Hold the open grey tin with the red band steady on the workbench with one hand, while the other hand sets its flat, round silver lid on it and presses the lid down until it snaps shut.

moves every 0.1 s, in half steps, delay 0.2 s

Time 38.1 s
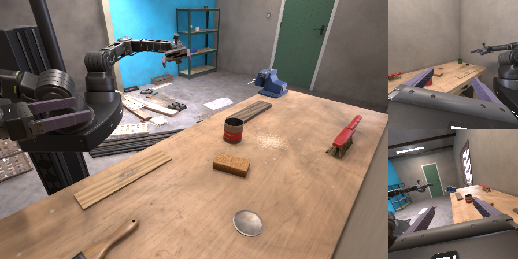C530 R427556378574507567567497426110e316540389 L478556509506507400403525496110e394553602

hold
Le501482497
Le496452493
Le501438487
Le501432483
Le503434479
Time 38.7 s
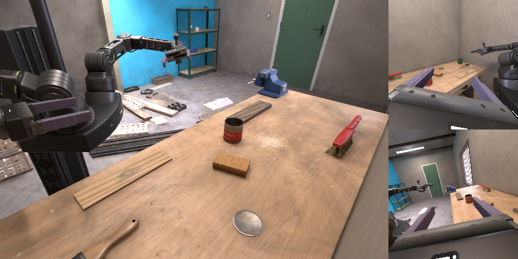C530 R427556378574507567567497426110e316540389 L478556509506507400403525496110e393548601

Le506436475
Le507440474
Re506482501
Re511466503 Le503488493
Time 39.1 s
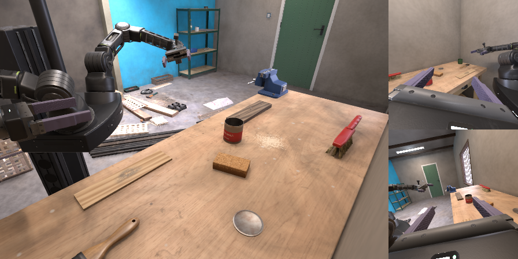C530 R427556378574507567567497426110e316540389 L478556509506507400403525496110e394530595

Re514462503
R508502497499502503500 L499496494503498501500
R522506491499508506500 L499492484506494501500
R545512481497514511500e513488490 L500484469513490501500
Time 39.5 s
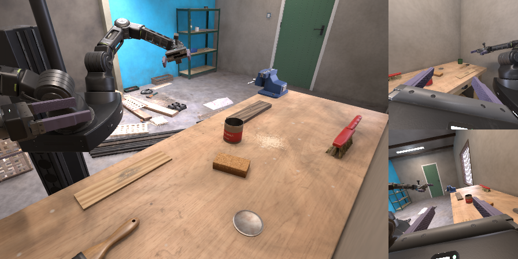C530 R428556378574508566567497426110e318533390 L478556508506508401403525496110e394527594

R567520472496522517500 L499474453520484502500
R582526465494526520500 L502472442523480502500
R585526463493528523500e543442490 L504478443523478502500
R587526465493530523500 L508484445524478501500
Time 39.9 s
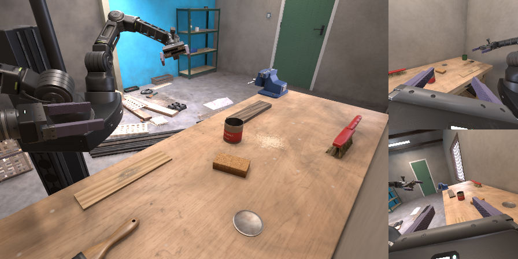C530 R439560373581517557557501418110e321530388 L478551500516519403404525489110e390518589

R587528465495530522500 L509490447525478503500
R585526463495530522500 L512494448524478504500
R584526464493530523500 L517500452523478502500
R584526464493530523500 L525506446517476504500
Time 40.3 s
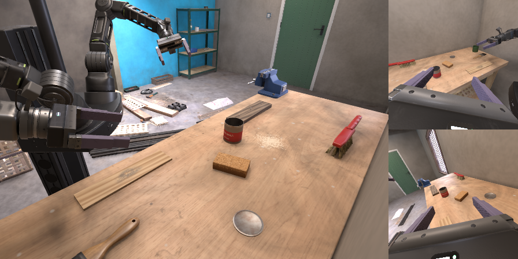C530 R461567364586535536536506407110e335515384 L481548486532540414406525476110e382500572

R584526464492530521500 L534514434507474507500
R583526463492530521500 L543524429499474510500
R581526464493530523500 L550536433495474510500
R580526466493530523500 L555544444495476508500e533460352
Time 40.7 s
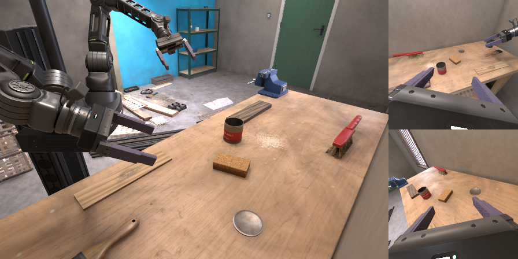C530 R477572358585550518517506402110e348506383 L487551474544548424410523463110e383494563

R579526467494528520500e627456529 L559548454495478508500
R566512470493524516500e624462552 L550548464494480506500
R547504480495516510500e607470563 L534530479497486502500
R531510490497510507500 L520516490498492501500
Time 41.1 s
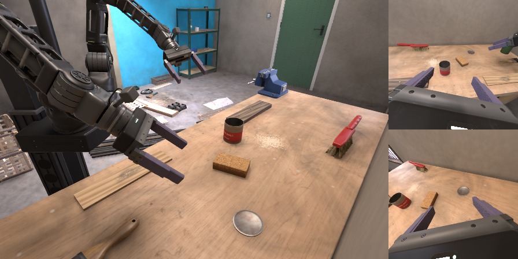C530 R495578350577564498496503400110e375495387 L499562462552550431416515447110e392486532

R524512492499508506500 L517512489497494499500
R525508494500506504500 L516514488498494501500
R525506491500506504500 L517516489498494501500
R528506492499508506500 L517518489497494502500
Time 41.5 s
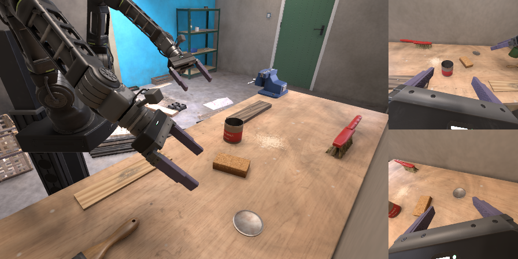C530 R502581347573568492488501401110e394491398 L505568458556550434420512441110e397487521

R545516486501512509500 L529530479496488505500
R571530477503516512500 L548548468497482507500
R582548472502518515500 L558562461497480507500
R577558476502518515500 L559562458495478508500
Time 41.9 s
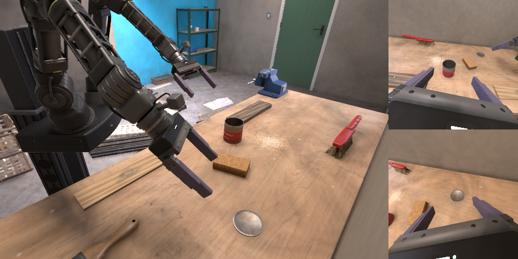C530 R514585343566574486478501402110e416497406 L513576453560551438425508434110e405491509

R566558478504518514500 L552554463495480508500e537548427
R556554479503518512500 L542548469496482505500
R539542487501512509500 L530534476498488504500
R525524494500508504500 L520520487498492501500
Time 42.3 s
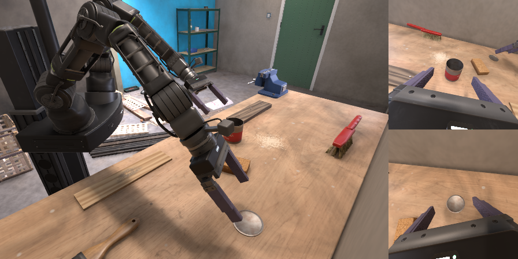C530 R530599338554582481465501406110e439515410 L525589444565553446436501424110e414501493

R511506498 L507506496
L499500498500498500500
R498496501
hold
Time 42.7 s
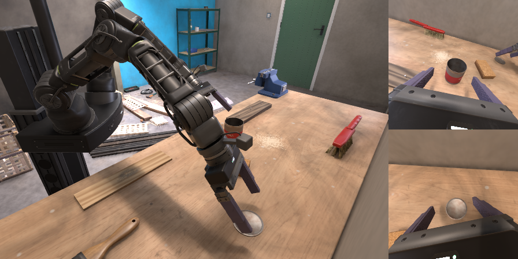C530 R534603337552583479462500408110e443520410 L528592442567553448438500421110e416504490

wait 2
R497496502 L498496504
R497494502
R497494502 L498496504
hold
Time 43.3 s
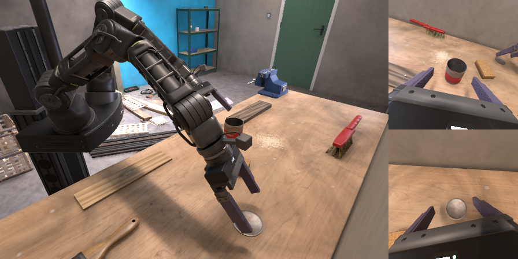C530 R534603337552583479462500407110e443520410 L528592442567553448439500421110e416504491

hold
R500502500498500501478 L506506494498500497500
R501510497 L514516484494500494500
R501522494 L526530470491502489500
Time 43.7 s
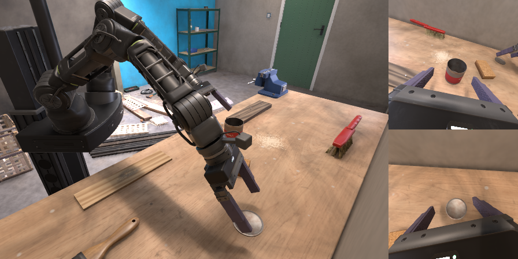C530 R534603337552583479462500407110e443520410 L528592442567553448439500421110e416504491

R503528493 L537540458488502484500
R502526496500502500500 L537540458488500484500
R500520500 L533534465489500486487
R499514503 L526528474492500491500
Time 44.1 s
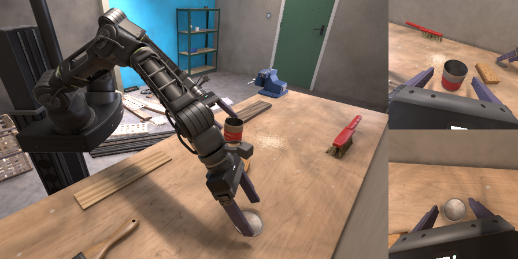C530 R535609335551583478461500408088e445524409 L536601433571542444438500421110e422518479

R497510502 L522526479
R497508502 L517520485
R498506501 L511512491
L505504497
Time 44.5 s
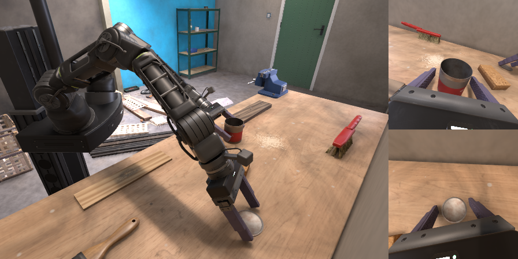C530 R535612335551583478461500408088e445525408 L541606428573537442438500422097e426526476

hold
hold
R497498502499500498460 L499496503500500500460
R497498502499500498460 L499496503500500500460
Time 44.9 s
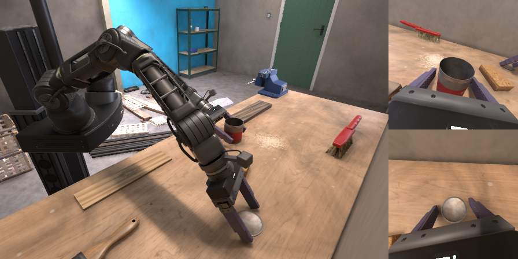C530 R535613335551583478461500408088e446525408 L543608427573537442438500422097e428529476

R497500502500500500460 L498498501500500500460
L498498501500500500460
L498498501500500500460
L498498501500500500460
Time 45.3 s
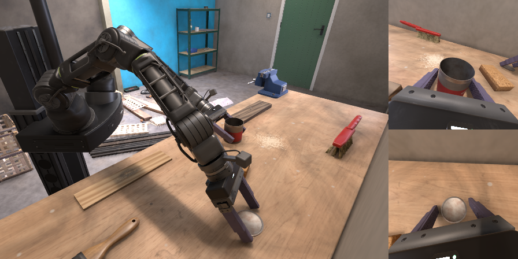C530 R535613335552583478461500408088e445525408 L543608427573538442438500421077e428529476

R499500503498500501460 L498498501499500498490
R501500506498500501460 L498498501499500498490
R500500504500500500490 L499498503500500500490
R499500503500500500490
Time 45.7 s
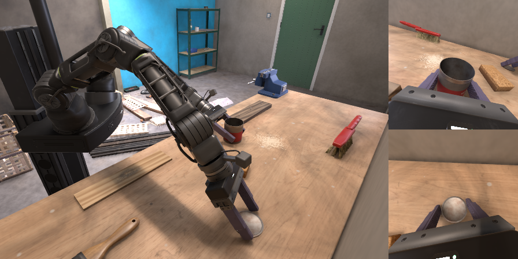C530 R535613335552583478461500408073e445525408 L543608427573537442438500422071e428529476

R498500501500500500490
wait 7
L497498499
hold
hold
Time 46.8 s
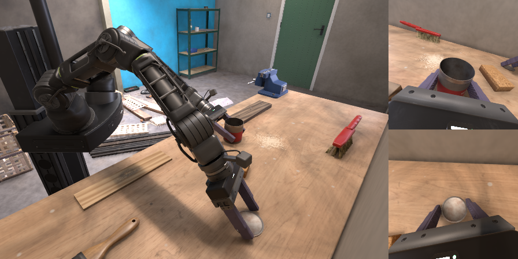C530 R535613335552583478461500408072e445525408 L543608427573537442438500421071e428529476

hold
R498482508498496501500
R497460514498490501500
R497430525500484500500
R497414540502480499500
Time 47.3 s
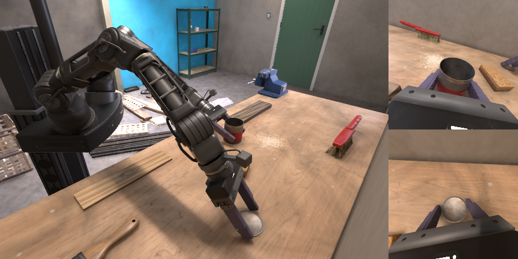C530 R535612336552583479462499407072e445524408 L543608427573537442438500422071e428529476

R496420561500476500500
R494438581501474502500
R492458597501476502500e473458536
R492476604500476500500e472462539
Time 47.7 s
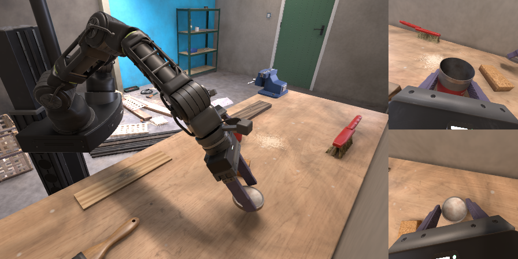C530 R534594347555583488479499402072e437511412 L543608427573537442438500422071e428529476

R491486607500478500500
R491488607501478502500
R492488609501478502500
R491490607501478502500
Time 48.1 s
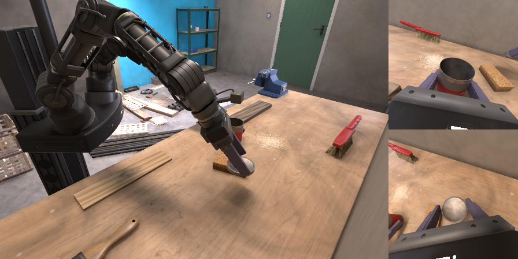C530 R532589370556583498497499400072e429503420 L543608427573537442438500422071e428529476

R491490607500478500500
R491488607500478500500
R490488608500478500500
R490490605500478500500
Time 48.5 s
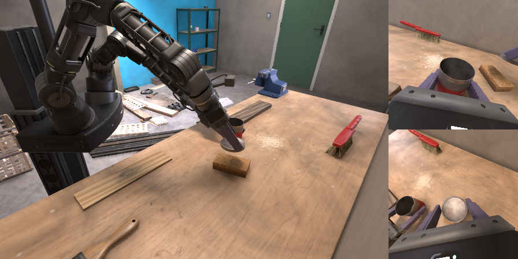C530 R531587393556583507514499401072e422497425 L543608427573537442438500422071e428529476

R491490600501480502500
R493490587501482502500
R494492563502486499500
R496496538502492499500
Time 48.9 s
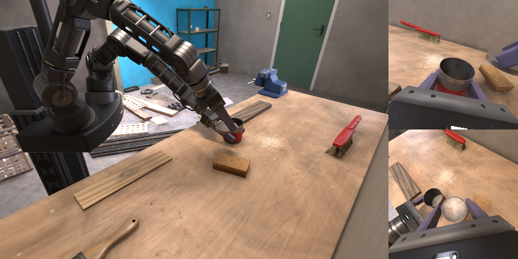C530 R529586413554583515528499404072e419495429 L543608427573537442438500422071e428529476

R496496517500496500500
R497498507
hold
hold
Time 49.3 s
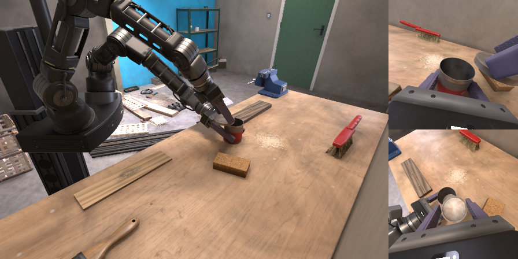C530 R528585422553583519534500406072e417494430 L543608427573537442438500422071e428529476

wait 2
R508500509
R520502521
R535506533
R544510541502500499500
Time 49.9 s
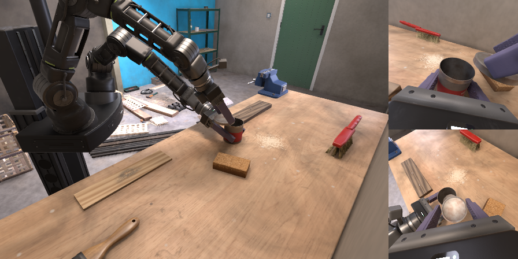C530 R530585423553583519535500406072e419495432 L543608427573537442438500422071e428529476

R538512535e536526527
R528512525e525520522
R514512515
R503512505
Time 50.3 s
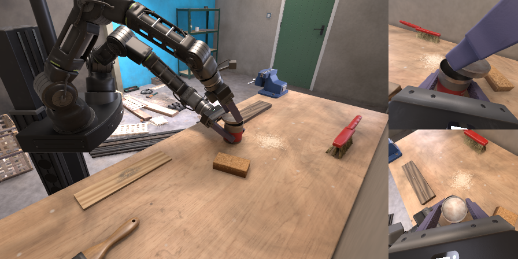C530 R538588431552583520535500406072e426501437 L543608427573537442438500421071e428529476

R499508503
hold
hold
hold
